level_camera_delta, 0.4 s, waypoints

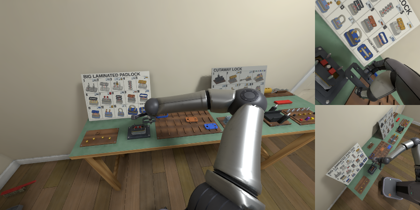R -40 455 417, 0 100 0, -11 0 99, 34, tips 12 16 104, 20 63 105, 5 64 105, -8 34 49. Base. Head -32 40. Camera 543, 0 64 77, 100 0 0

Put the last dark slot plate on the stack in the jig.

R437502474500500500485t502522494i499488498m500489497r500502498 B500500500 E501500
